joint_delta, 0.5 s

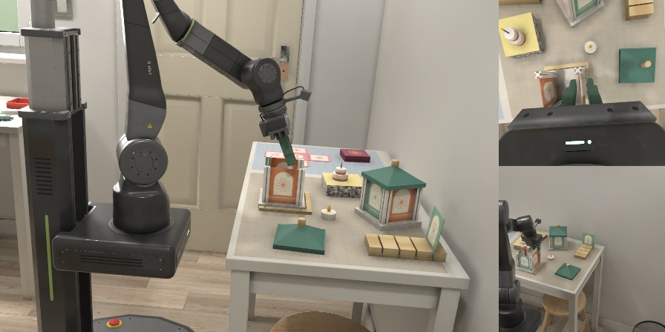R joints -20 5 116 -14 38 32, 430 34 138, 39 -2 -92, -4 -100 0, 20. Torso joints 307. Base. Camera 377 -1236 517, -4 95 -30, 100 6 6

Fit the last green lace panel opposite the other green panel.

R620642266528672599500 B500500500
